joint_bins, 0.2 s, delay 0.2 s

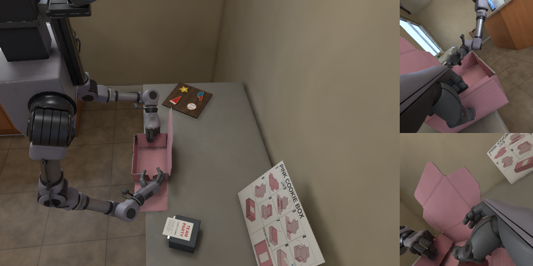R joints -20 -1 65 -56 58 114, 315 -74 84, 15 98 -14, 98 -13 14, 49, tips 18 15 125, 23 79 125, 5 80 126, -11 40 66, -27 38 60. L joints -1 15 71 -112 88 68, 336 156 51, -3 -28 -96, 11 95 -28, 24, tips 15 -27 124, 22 -66 125, 5 -66 126, -12 -42 57, -28 -39 52. Torso joints 579. Base. Camera 266 -819 1252, 22 61 -76, 97 -24 8

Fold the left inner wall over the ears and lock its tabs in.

125 128 134 127 125 132 166 127 124 128 128 132 128 128 132 128 128 128 128 128 128 128 128 128 128 128 128 128 25 128 131 129 128 128 128 128 125 129 128 128 128 128 128 128 128 128 128 128
